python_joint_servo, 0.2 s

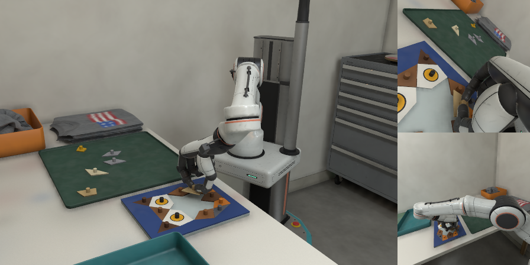R joints -28 43 57 -80 132 78, 656 172 33, -2 -5 -100, -17 -98 6, 0, tips 24 52 154, 26 81 156, 9 63 92, -14 59 82, -31 59 74. Torso joints 300. Base. Camera 1448 772 575, -75 -56 -35, -60 80 1
arm.servo_j([-0.489, 0.749, 1.000, -1.400, 2.312, 1.359])
arm.gripper.move(0.000)
arm.move_thumb(0.024, 0.052, 0.154)
arm.move_index(0.026, 0.081, 0.156)
arm.move_middle(0.009, 0.063, 0.092)
arm.move_ring(-0.014, 0.059, 0.082)
arm.move_little(-0.031, 0.059, 0.074)
torso.move(0.300)
base.move(0.000, 0.000, 0.000)

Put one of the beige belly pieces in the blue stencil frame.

arm.servo_j([-0.488, 0.759, 1.004, -1.388, 2.302, 1.379])
arm.move_thumb(0.025, 0.055, 0.153)
arm.move_index(0.026, 0.079, 0.154)
arm.move_ring(-0.014, 0.059, 0.081)
arm.move_little(-0.030, 0.059, 0.074)
